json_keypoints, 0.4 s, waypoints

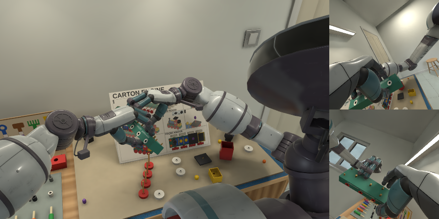R 649 167 273, -26 76 -60, -8 60 80, 67, tips 22 14 153, 34 101 155, 9 102 155. L 550 172 291, 8 -62 -78, -25 75 -61, 25, tips 22 -35 153, 34 -80 154, 9 -81 154. Base. Camera -66 326 822, 78 -28 -56, -33 -94 2
{"right": {"points": [680.2, 76.2, 344.5, 652.9, 141.4, 238.4, 646.1, 193.4, 307.4], "thumb": [21.5, 14.0, 153.0], "index": [33.8, 100.6, 154.6], "middle": [9.3, 101.5, 154.7]}, "left": {"points": [540.4, 246.3, 385.3, 543.8, 188.9, 277.5, 555.3, 155.3, 305.3], "thumb": [21.6, -34.6, 153.0], "index": [34.0, -79.7, 154.4], "middle": [9.4, -80.5, 154.1]}, "base": [0.0, 0.0, 0.000]}

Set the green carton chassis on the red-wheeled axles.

{"right": {"points": [681.7, 71.4, 348.2, 654.5, 136.0, 241.2, 647.6, 189.2, 312.0], "thumb": [21.6, 13.6, 153.0], "index": [33.7, 102.0, 154.6], "middle": [9.3, 102.8, 154.7]}, "left": {"points": [540.4, 249.2, 380.6, 544.8, 187.0, 277.0, 552.3, 163.9, 295.7], "thumb": [22.5, -45.2, 150.5], "index": [32.8, -74.4, 152.8], "middle": [8.9, -75.9, 152.7]}}
